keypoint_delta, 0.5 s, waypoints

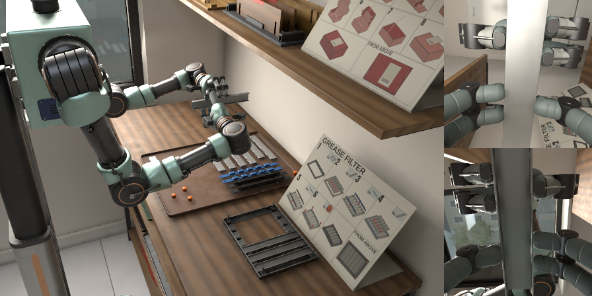R -38 581 1189, -40 -1 92, -2 100 0, 23, tips 0 -21 129, 12 19 130, -12 19 130. L 17 580 1200, 40 0 -92, -3 100 -1, 23, tips 0 22 129, 12 -18 130, -12 -19 130. Base. Camera 974, 1 53 85, 100 -2 0

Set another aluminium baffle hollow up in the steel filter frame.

R500500500500515500500485500t500507497i500493497m500494498 L500500500499508500500492500t500505500i500495500m500495500 B500500500
